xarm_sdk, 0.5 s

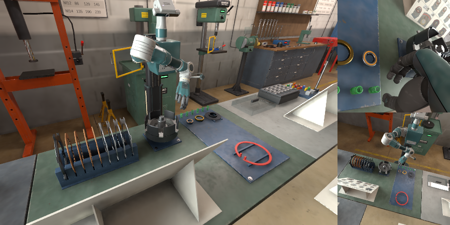R 408 -48 80, -8 -15 -98, 86 -50 1, 25, tips 15 26 124, 24 66 125, 6 67 125, -10 40 66, -21 39 59. Base. Camera 1119 -559 524, -75 44 -49, 50 87 2
arm.set_servo_cartesian([408.0, -48.4, 79.9, 179.6, 10.0, 59.8])
arm.set_gripper_position(224)
arm.move_thumb(15.3, 26.5, 124.2)
arm.move_index(23.7, 66.5, 125.2)
arm.move_middle(6.4, 67.2, 124.9)
arm.move_ring(-9.7, 40.4, 65.8)
arm.move_little(-21.2, 38.9, 59.3)
base.move(0.0, 0.0, 0.0)

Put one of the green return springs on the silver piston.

arm.set_servo_cartesian([407.7, -50.9, 53.2, 179.7, 9.9, 59.8])
arm.set_gripper_position(250)
arm.move_thumb(14.9, 25.6, 124.5)
arm.move_index(23.7, 67.9, 125.4)
arm.move_middle(6.4, 68.1, 125.2)
arm.move_ring(-10.3, 40.4, 66.0)
arm.move_little(-21.3, 38.9, 59.7)
